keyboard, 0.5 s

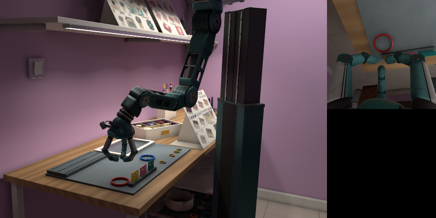R -144 389 1103, 1 100 0, 90 0 43, 20, tips 0 -18 136, 16 9 136, -15 9 136. Base. Camera 489, 0 17 98, 100 -2 0

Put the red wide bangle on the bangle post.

> a1 f65 s16 i1 q9
